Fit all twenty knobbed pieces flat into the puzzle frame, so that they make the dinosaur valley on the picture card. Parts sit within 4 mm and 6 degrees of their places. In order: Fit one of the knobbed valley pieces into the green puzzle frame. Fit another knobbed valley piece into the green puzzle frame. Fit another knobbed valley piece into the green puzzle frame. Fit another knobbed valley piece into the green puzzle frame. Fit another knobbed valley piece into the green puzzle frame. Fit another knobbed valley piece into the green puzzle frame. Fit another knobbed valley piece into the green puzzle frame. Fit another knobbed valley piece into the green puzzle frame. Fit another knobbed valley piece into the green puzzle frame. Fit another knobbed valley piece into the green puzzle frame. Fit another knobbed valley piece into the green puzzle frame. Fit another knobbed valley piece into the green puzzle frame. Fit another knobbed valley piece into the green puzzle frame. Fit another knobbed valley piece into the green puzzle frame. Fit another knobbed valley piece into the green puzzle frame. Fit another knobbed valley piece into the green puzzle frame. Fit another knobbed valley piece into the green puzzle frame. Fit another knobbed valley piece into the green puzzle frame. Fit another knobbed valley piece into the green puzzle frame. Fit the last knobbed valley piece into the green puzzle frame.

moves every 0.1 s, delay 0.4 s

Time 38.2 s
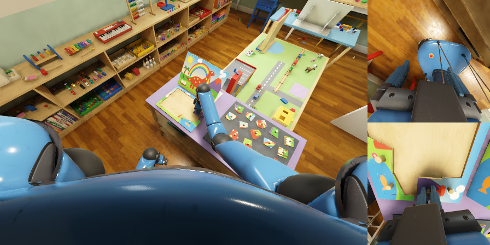C562 R529692370500600500544500590013e546635292 L459717285500600500599500490094e437641210

hold
hold
hold
R501500500500500500516
hold
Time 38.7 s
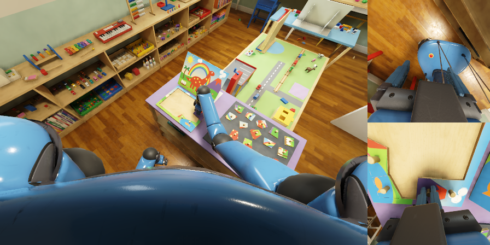C562 R529696370500600500544500590013e546635292 L459717285500600500599500490094e437641210

hold
hold
hold
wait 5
R499495499
R500486499
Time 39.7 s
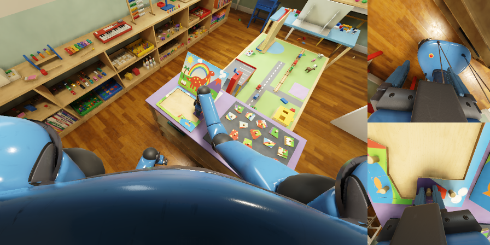C562 R530696370500600500544500590027e546635292 L459717285500600500599500490094e437641210

R503483499500501500500
R508485498
R518490495499503500500
R530496491500506500500
R542499487500508500500
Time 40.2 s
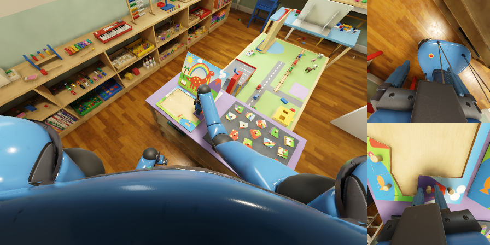C562 R530692370500600500544500590029e546635292 L459717285500600500599500490094e437641210

R554500484500510500500
R560500483500511500500
R561500482499511499500
R560500482500511499500
R560500482500511500500
